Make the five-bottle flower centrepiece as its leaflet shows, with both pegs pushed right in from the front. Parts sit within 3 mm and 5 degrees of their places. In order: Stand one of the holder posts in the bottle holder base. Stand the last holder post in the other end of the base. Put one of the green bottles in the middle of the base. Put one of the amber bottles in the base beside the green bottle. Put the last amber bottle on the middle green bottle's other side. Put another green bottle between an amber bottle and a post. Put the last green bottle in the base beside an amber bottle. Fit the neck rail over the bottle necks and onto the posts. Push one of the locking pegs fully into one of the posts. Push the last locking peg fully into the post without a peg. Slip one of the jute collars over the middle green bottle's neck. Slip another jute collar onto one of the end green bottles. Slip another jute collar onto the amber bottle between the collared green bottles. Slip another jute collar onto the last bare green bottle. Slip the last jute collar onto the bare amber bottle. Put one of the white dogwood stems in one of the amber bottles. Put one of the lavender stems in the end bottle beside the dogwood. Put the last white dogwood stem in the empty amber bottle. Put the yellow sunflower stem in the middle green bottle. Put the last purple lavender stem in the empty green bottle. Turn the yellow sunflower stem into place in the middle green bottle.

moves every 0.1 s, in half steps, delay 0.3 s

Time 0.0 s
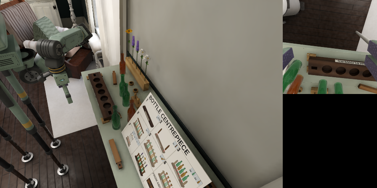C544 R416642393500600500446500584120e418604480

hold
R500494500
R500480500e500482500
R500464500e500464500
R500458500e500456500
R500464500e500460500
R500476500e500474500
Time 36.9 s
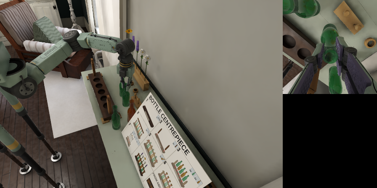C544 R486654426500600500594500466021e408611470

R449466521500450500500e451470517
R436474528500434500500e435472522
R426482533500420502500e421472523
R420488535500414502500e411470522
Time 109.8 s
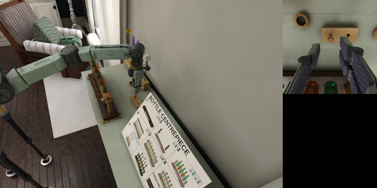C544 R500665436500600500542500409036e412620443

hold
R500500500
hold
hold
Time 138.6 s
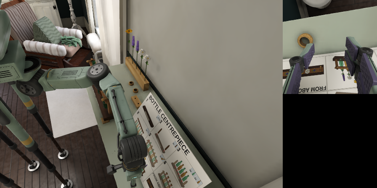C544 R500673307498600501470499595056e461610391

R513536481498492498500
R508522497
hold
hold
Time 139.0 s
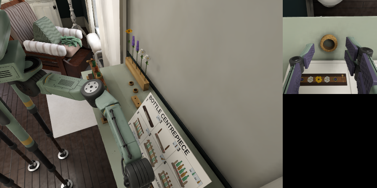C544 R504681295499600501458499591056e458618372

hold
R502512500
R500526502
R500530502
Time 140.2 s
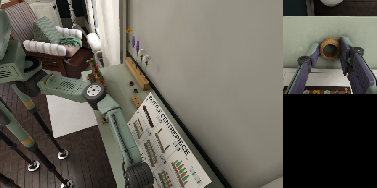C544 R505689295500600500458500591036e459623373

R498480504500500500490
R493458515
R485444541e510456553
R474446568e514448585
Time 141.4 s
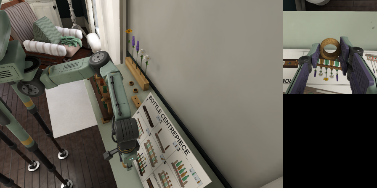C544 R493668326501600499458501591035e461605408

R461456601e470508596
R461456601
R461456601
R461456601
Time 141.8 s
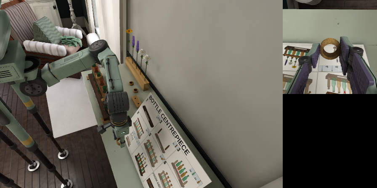C544 R484659346501600499458501591035e455603430

R461458601e439486582
R461456603
R460456599
R460458599e422486569
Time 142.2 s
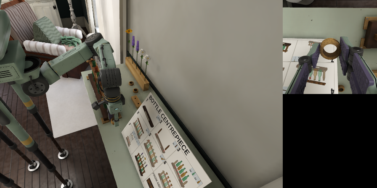C544 R476650367501600499458501591035e446603449

R461458601e414484566
R461456601e416496562
R460464599e422512557
R462474599e419514553
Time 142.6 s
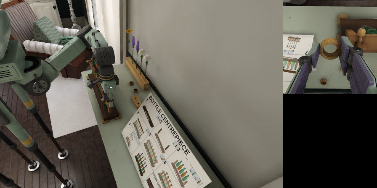C544 R468641389501600500457501590035e431601466

R467496582e417500542
R476516562e428498531
R486530535e459508519
R495532514
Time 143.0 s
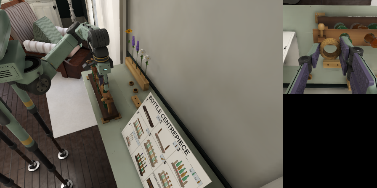C544 R460635409500600499457501590035e413602479

R500522504
hold
R500500500
hold
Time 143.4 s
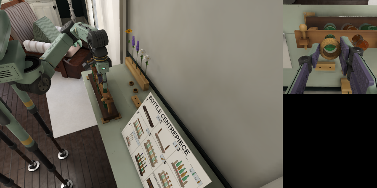C544 R457641415500600500457500591035e403603483

hold
R502502500
R502506500
R502510500
R500512500
R500512500
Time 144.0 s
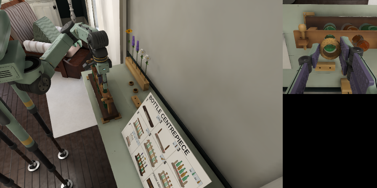C544 R457641415500600500457500591035e403604484

R500512500
R500512500
R500510500
R500510500
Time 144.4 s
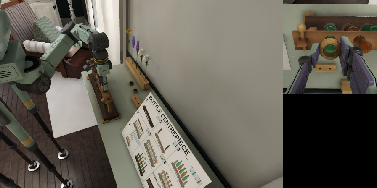C544 R458643415500600500458500591035e403605484

R500512500
R500512500
R500512500
R500512500
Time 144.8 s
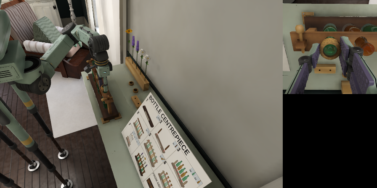C544 R458646415500600500458500591035e404606484

R500512500
R500512500
R500510500
R500510500500500500515
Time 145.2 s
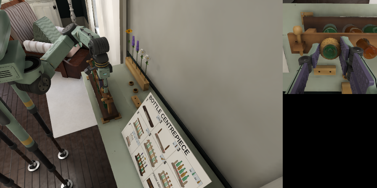C544 R458648415500600500458500591035e404608485

hold
R500504500
hold
hold
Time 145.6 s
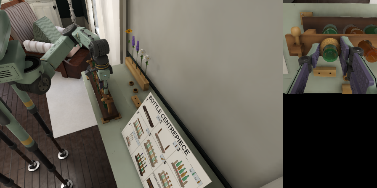C544 R458651415500600500458500591037e404609485

hold
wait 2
R500480500
R500458500
R504444502
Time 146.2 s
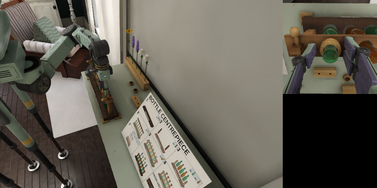C544 R458651415500600500458500591050e404609485

R512446505500500500506e501470490
R533458516
R554476522
R574502521
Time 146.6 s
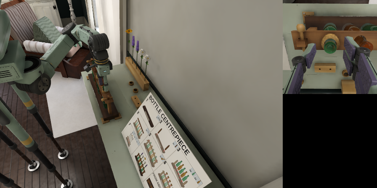C544 R458644415500600500457500591050e404606484

R585522514
R592536502
R596546494e560514472
R599552487e564516468
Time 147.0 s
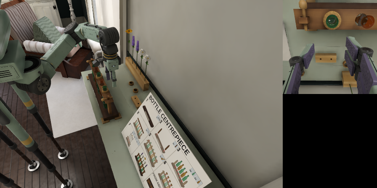C544 R468638419499600500458500591056e408604482

R597554485e564520466
R595556484
R595556482
R595554482
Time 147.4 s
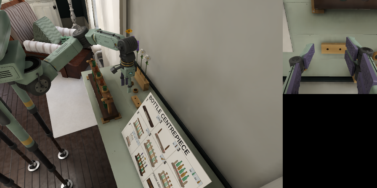C544 R490649418499600500458500591056e421607476

R593554482
R593556482e560526444
R595556482e558524438
R595556484e554526434
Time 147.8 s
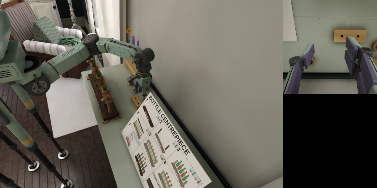C544 R510660415498600500457500591056e436613467

R591556482
R573552485
R557550488
R536544494
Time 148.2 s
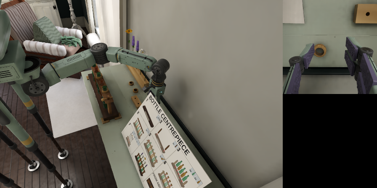C544 R530671411498600500458500591056e449619453

R516536497
R506520500
hold
R500500500
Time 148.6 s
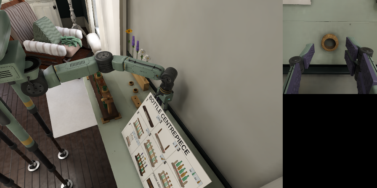C544 R540681409499600500458500591056e456625442

hold
R500502500
R498514500
R496528500
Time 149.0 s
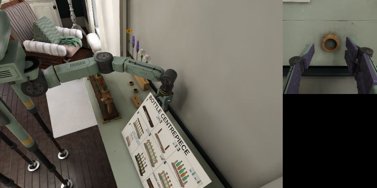C544 R540683409500600500458500591056e456626442

R498532500
R500526500500500500472
R500516500
hold
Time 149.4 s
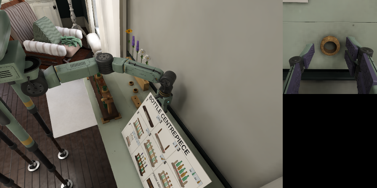C544 R540686409500600500458500591056e456628442

R500502500
hold
hold
hold
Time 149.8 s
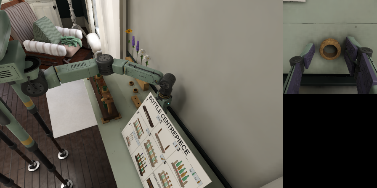C544 R540689409500600500458500591053e456630443

hold
hold
R496480502e496480504
R488460505500500500490
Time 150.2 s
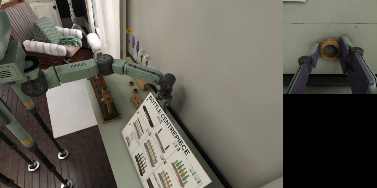C544 R540689409500600500458500591035e456630443

R467442512
R443438520
R426440527500500500500
R416442532
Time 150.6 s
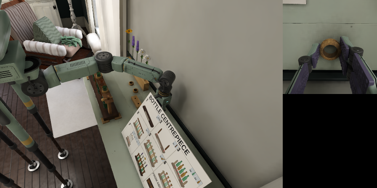C544 R538684410500600500457500591035e455627444

R412446532e439466570
R412448532e438468562
R412446530e436470556
R408444532e431472555
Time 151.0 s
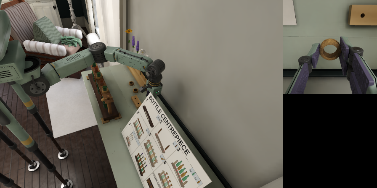C544 R522671416501600500458500591035e445621458

R410444532e431472549
R412446532e429476545
R412448532e430478539
R412448532e428478535
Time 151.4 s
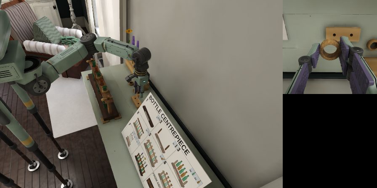C544 R504660422501600500458500591035e431614471

R410444532e424478533
R410446530e424482529
R410450526e424484525
R405452522e413468518
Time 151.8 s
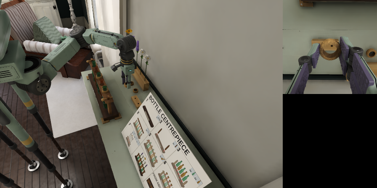C544 R485649429501600500458500591035e416609480

R410462510e412456508
R414474498e422468505
R425492483e444490506
R440510478e462504507
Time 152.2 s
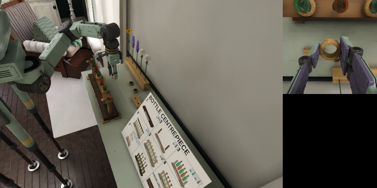C544 R468640434501600500457500591035e398604485

R463524482
R485526491
R496518496
hold
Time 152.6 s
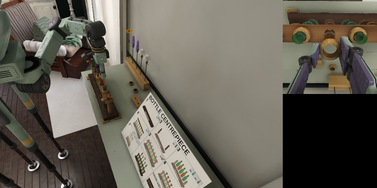C544 R451638431501600501458500591035e385601487

hold
hold
R500502500
R500504500
R500508500
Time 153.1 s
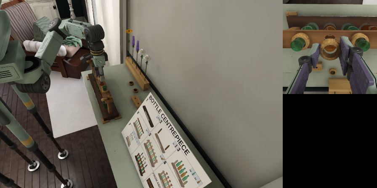C544 R450641430500600500458500591035e384602487

R500510500
R500512500
R500512500
R500512500
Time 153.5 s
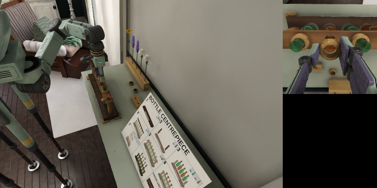C544 R450642430500600500458500591035e384603487

R500512500
R500512500
R500512500
R500512500
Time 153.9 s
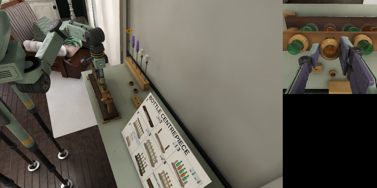C544 R450645430500600500458500591035e384604488

R500510500
R500510500
R500512500
R500512500
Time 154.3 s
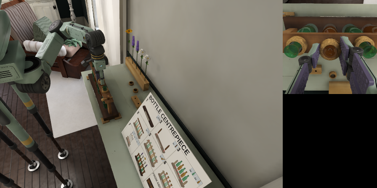C544 R450647430500600500458500591035e384605488

R500512500
R500512500500500500515
R500508500
R500504500
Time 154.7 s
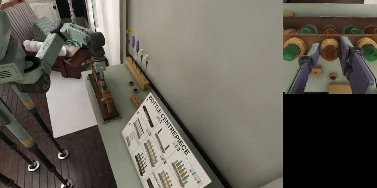C544 R450650430500600500458500591035e384607489

R500502500
hold
hold
R500478500
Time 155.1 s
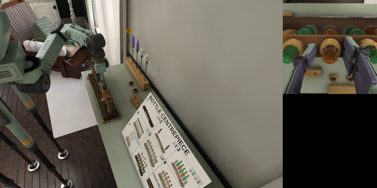C544 R450651430500600500458500591050e384608489

R500456500e499474492
R506444502e501468490
R515444507500500498506
R535462518
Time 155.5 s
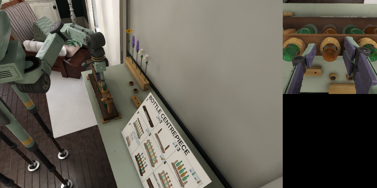C544 R450648430500600500458500591050e384607489

R554480528502500498500
R563508540504500498500
R564530552504500494500e518518503
R560550562503500492500e507530510
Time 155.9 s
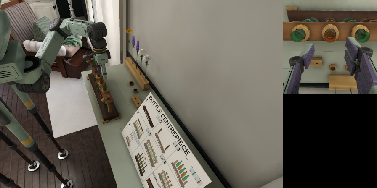C544 R455639433501600500458501591056e386602487

R559562570503500492500e503542514
R555570573503500492500e499544514
R551574575505500490500e497544512
R547574575505500490500e493546513
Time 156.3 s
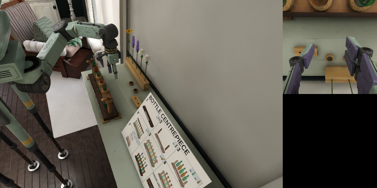C544 R468646444504600502458500591056e390605487

R547574575505500490500e499548510
R547574573505500492500e503544508
R547574569503500492500e504542506
R540568557504500494500
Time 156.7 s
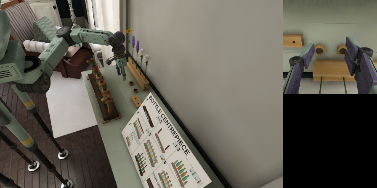C544 R479661460510599504458500591056e390615490

R531560546504500494500
R520550529
R511538513
R506522504
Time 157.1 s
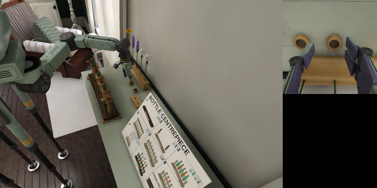C544 R487674472514599506458500591056e392624491

hold
hold
hold
R500514502
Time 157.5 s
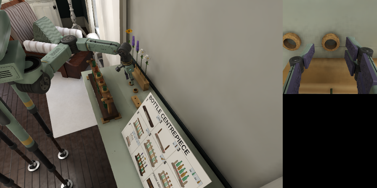C544 R491682476516599507458500591056e393629492

R500526504
R500530504e502506500
R502524502500500500472e502506500
R502514500e502506500
R502508500
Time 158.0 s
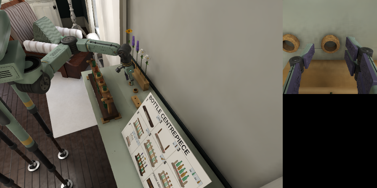C544 R490685476516598507458500591056e393630492

hold
hold
hold
R500500500
